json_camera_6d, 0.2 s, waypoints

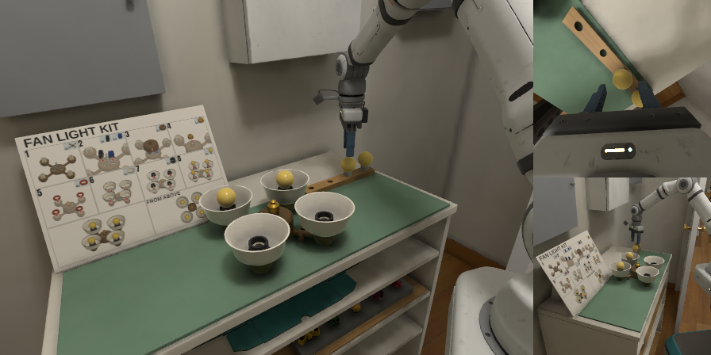R 236 -85 877, 7 90 43, 12 -43 89, 58. Base. Camera 429, -7 -90 -43
{"arm": {"position": [0.236, -0.085, 0.877], "rotation": [-0.990, 0.010, 0.142, 0.124, -0.431, 0.894], "gripper": 0.058}, "base": [0.000, 0.000, 0.000]}

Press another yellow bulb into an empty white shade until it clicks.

{"arm": {"position": [0.238, -0.076, 0.882], "rotation": [-0.990, 0.010, 0.142, 0.123, -0.434, 0.892], "gripper": 0.058}, "base": [-0.001, 0.000, -0.001]}
